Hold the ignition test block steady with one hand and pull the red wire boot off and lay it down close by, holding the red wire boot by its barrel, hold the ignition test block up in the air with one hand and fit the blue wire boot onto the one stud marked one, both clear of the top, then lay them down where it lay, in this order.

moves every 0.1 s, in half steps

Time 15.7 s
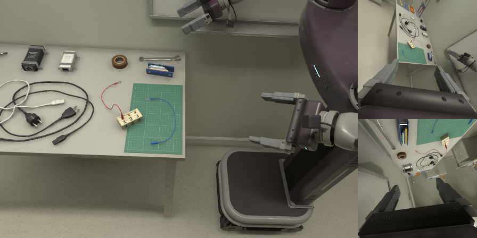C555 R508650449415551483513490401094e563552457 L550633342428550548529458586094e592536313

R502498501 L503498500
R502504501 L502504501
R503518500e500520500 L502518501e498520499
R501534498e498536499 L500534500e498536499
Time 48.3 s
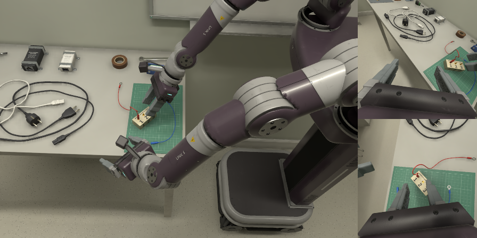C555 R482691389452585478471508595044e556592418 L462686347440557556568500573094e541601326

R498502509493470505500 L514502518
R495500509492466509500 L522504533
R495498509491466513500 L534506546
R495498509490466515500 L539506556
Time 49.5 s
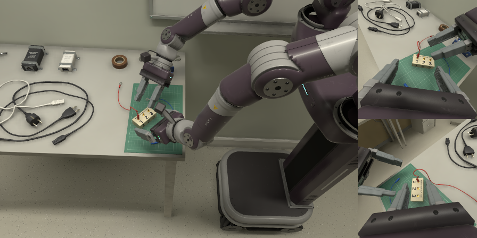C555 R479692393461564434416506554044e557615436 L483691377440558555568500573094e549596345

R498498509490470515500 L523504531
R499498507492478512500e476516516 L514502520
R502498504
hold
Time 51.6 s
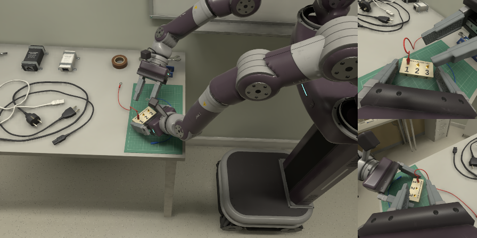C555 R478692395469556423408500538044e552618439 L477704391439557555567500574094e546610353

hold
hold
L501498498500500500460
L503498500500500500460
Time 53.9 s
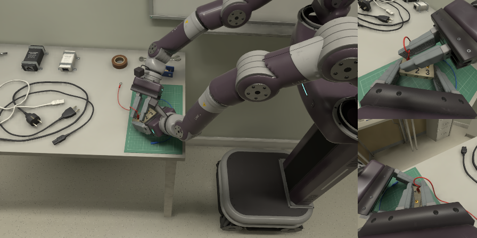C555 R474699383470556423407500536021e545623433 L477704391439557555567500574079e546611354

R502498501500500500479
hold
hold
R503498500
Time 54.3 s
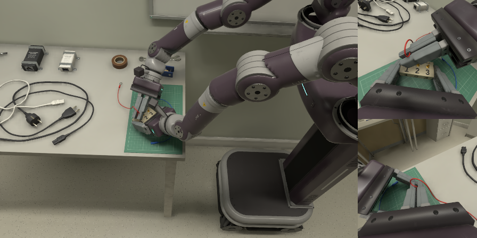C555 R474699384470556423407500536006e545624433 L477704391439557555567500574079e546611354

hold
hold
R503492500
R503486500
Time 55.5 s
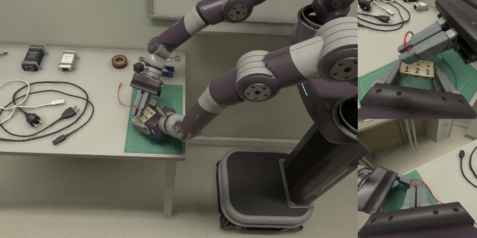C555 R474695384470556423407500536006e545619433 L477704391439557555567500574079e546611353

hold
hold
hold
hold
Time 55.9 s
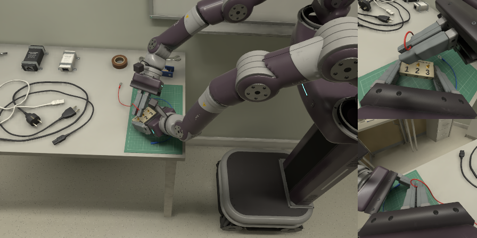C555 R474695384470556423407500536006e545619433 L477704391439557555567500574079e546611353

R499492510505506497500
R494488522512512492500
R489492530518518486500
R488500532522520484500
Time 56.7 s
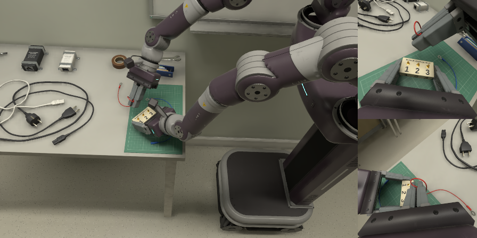C555 R469695395466577446418505557006e543607432 L477704391439557555567500574079e546611353

R491516537522522484500
R491522537522522484500
R491528537524522484500
R491532537524522484500
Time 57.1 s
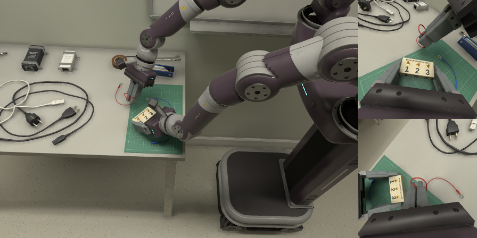C555 R467700402469588463428504569006e539605430 L477704391439558555567500574079e546611353

R492532533520520486500
R493526529518518489500
R497516519514512493500
hold
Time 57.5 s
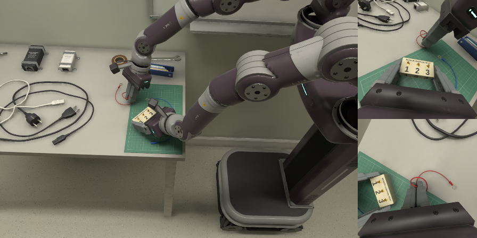C555 R465705408473594477437501577006e537610428 L477704391439558555567500574079e546611353

hold
hold
hold
R502500501
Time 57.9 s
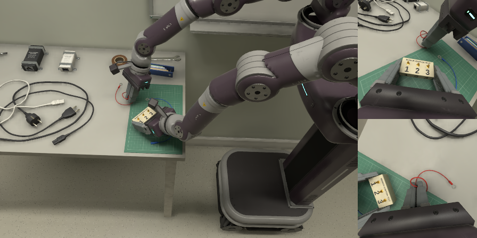C555 R465706408473594479437500578006e537610428 L477704391439557555567500574079e546611353

R502502501
R503506500
R503508500
R503508500
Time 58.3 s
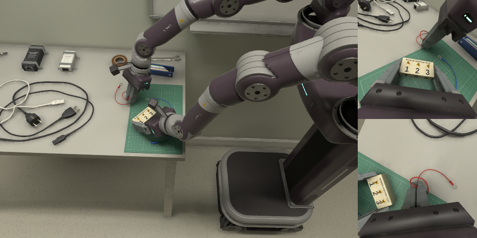C555 R465707408474594479437500578006e537611428 L477704391439557555567500574079e546611353

R503506500
R501506498
R503498500 L503498500
hold
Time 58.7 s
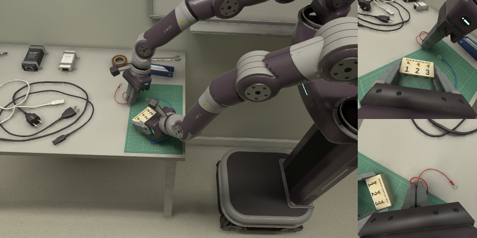C555 R465708408473594479437500578006e537612428 L477704391439558555567500574079e546611354

L500498500
hold
hold
hold
R500498500500500500510
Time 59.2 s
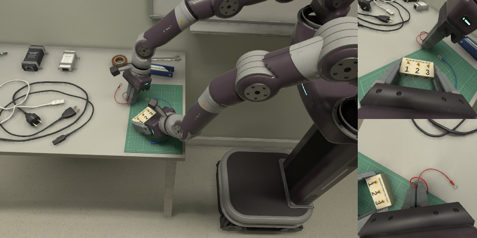C555 R465708408474594479437500578006e537612428 L477704391439558555567500574079e546611353

R500498500500500500509
hold
hold
R506490502
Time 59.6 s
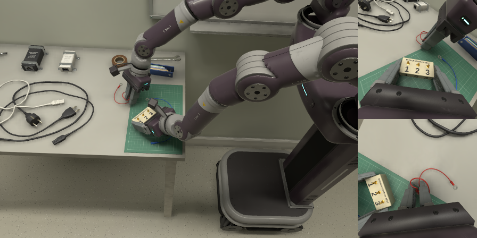C555 R465708408474594479437500578015e537612428 L477704391439558555567500574079e546611353

R510474506
R513460509 L503490500
R515452510 L503470500
R519446509499500502500 L494450492500504500500
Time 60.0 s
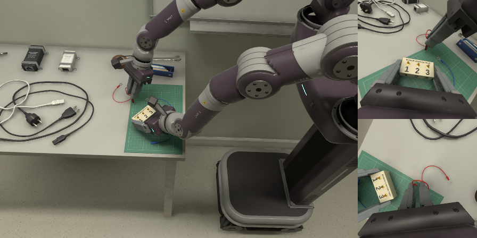C555 R467700410473594479437500578015e537603429 L477701391440558555567500574079e546608353

R522438506 L480438477500510500500
R524446484499506507500 L463436460502514501500
R528468444497514516500 L450442448502518501500
R531490416496520523500 L445450441500522500500
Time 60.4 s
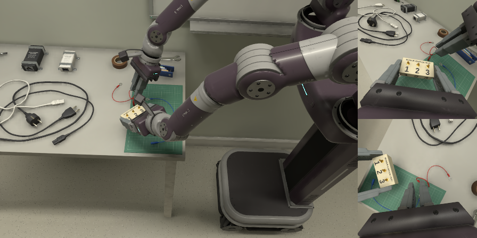C555 R472691404464591479443496582015e541590426 L468689382446557562575500566079e543600346

R532500403496522526500 L448454441500522500500
R531502407495522527511 L457462446500518500500
R530504417492522527500 L469470462500512500500
R525504429489522528500 L482480479499506502500
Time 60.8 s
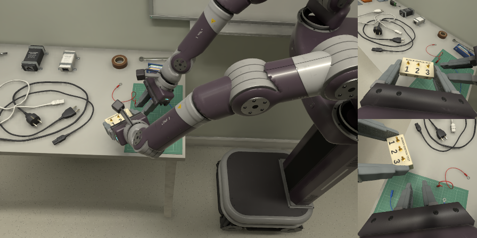C555 R477692387446583483457490590026e550590413 L461683373454558567582499557079e538601338

R523506438483520528500 L494490492
R519506442482518527500
R518504444482518527500
R518506444483518528500 L502496501
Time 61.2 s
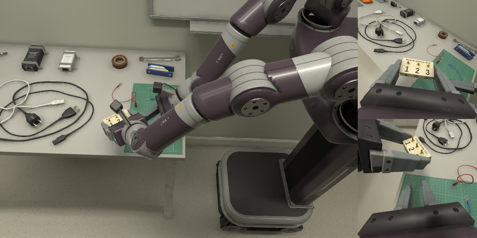C555 R481693374429569484472494596026e560599406 L459682372454558567583500556079e537601337

R518508446483518528500
R517514456485516524500
R512524471488512516500 L503498503500502500500
R508524485494506510500
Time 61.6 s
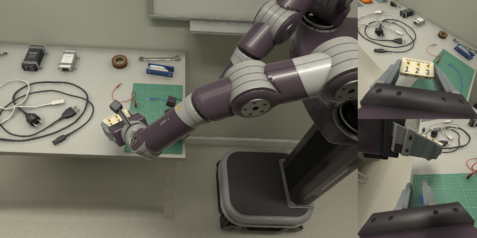C555 R484698365417554487484500599026e565609399 L459682372455558568583500556079e537601337

R504514495e505528497
Re503512503
hold
hold
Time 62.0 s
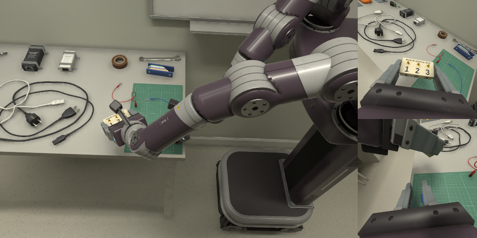C555 R484699364416553487484500599026e566613399 L459682372455558568583500556079e537602337

hold
hold
R500498503 L502496504
hold
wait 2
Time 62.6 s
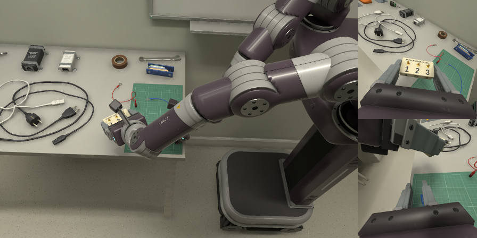C555 R484699365416553487484500599026e566613399 L459682372455558568583500556079e537602337

R503498503500500500495
R505502504
R507504504
R509506505
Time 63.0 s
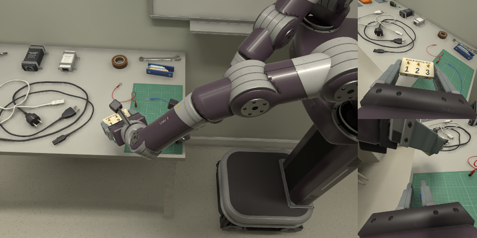C555 R484700365416553487484500599021e566613399 L459682372455558568583500556079e537602337

R509506505
R508506507
R509506505
R509506505
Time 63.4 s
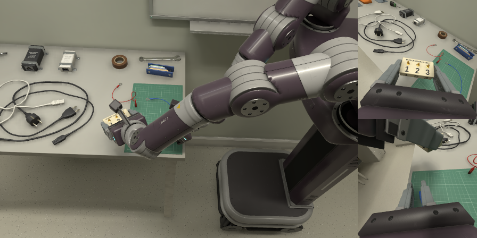C555 R486701366416553487484500599021e566614399 L459682372455558568583500556079e537602337

R509506505
R508506507
R508506507500498500500
R508506507
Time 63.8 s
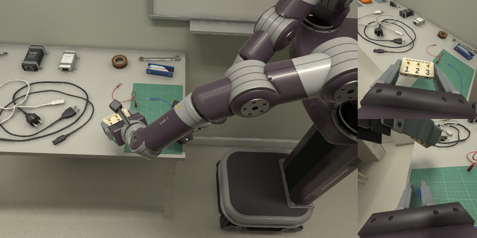C555 R487703367416553486484500599021e567615400 L459682372455558568583500556079e537602337

R506506505
R507508504
R506508502
R503508503
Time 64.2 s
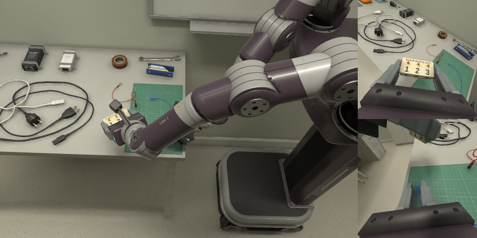C555 R488705367416553486484500599021e567616400 L459682372455558568583500556079e537602337

R502508501
R502508501
R502506501
R502504501
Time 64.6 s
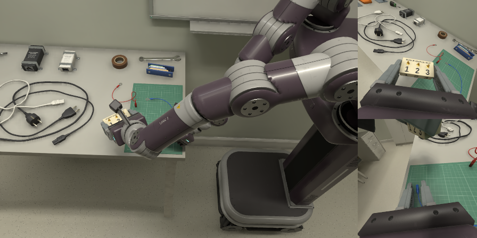C555 R488707367416553486484500599021e567618400 L459682372455558568583500556079e537602337

R502498501
hold
hold
hold
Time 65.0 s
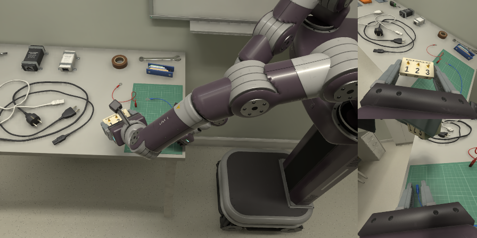C555 R488707367416553486484500599021e567618400 L459682372455558568583500556079e537602337

hold
hold
R502498501500500500478
hold
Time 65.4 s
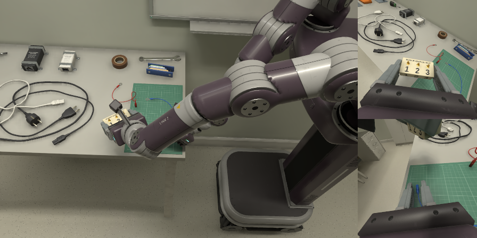C555 R488707367416553486484500599021e567618400 L459682372455558568583500556079e537602337

hold
R503498503
hold
hold
R502474504500502500500 L506496505499502502500
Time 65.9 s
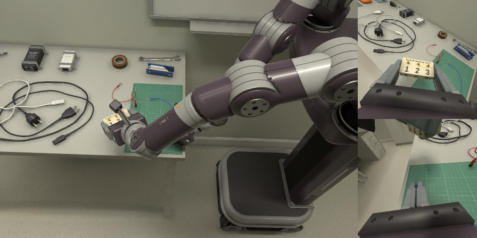C555 R488707367416553486484500599006e567618400 L459682372455558568583500556079e537602337

R501452511498504499500 L509496508499506504500
R496438531498514496500 L513496509499508504500
R494442556498526493500 L515496510499508504500
R492454567499534492500 L513494509499508504500
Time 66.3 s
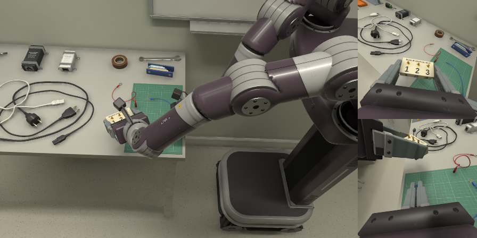C555 R487695375417556495495502600006e567607401 L462681374457557570586503551079e538601337

R491468574501538490500 L512494511498508506500
R491476577499538489500 L513496509498510506500
R492478576499538489500 L515496510499510504500
R493476574499538489500 L515496510499510504500
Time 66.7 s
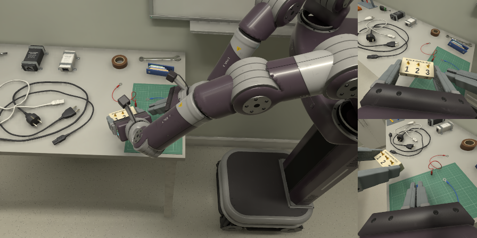C555 R485691388422561513518502598006e564598403 L464681375459557571589507546079e538600338

R497476570498538487500 L514496512499508504500
R503478564495536485500 L514494512499508504500
R509480556493534483500 L515494510498508506500
R514480547492534482500 L515494510498510506500
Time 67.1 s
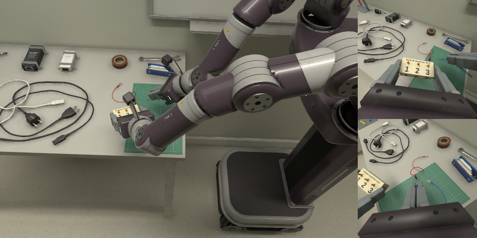C555 R486687402436571530545502589006e560591405 L466680377461556573591511539079e538599338

R518480540489532479500 L515496510499510504500
R521482537486532480500 L513496509500510506500
R521482534486530480500 L513496509500508506500
R522482530486528480500 L513496509498508506500
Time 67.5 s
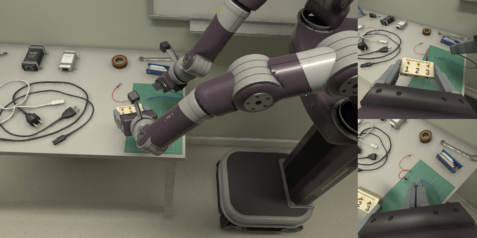C555 R490683409454582535563502577006e557583408 L469680379464555575593515533079e539599338

R521482524483528480500 L514494512498510506500
R520482517480528480500 L515496510499510504500
R516482509477526480500 L515496510499510504500
R514482499475524483500 L515496510499508504500
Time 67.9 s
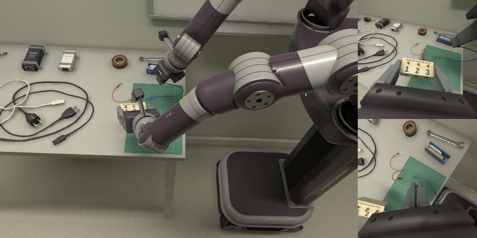C555 R493681411470590531576503565006e554576412 L471680381467555577594518527079e539599339

R512480492474522485500 L515496510498508506500
R510480485471520485500 L515496510498510506500
R509480481469520486500 L515496510499510504500
R506480478468518488500 L513496509499508504500
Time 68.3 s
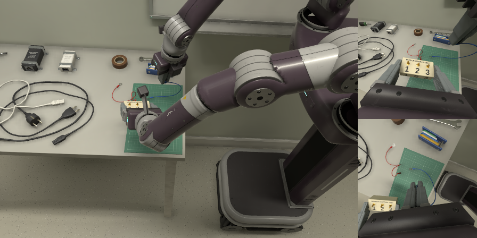C555 R495677408484598513586507551006e552572416 L474680383471555578595522520079e539598340

R504478477468518488500 L513496509499508504500
R498478475465518491500 L515496510499510504500
R491478474466516494500 L515496510499510504500
R483478474464514498500 L513494509498508506500
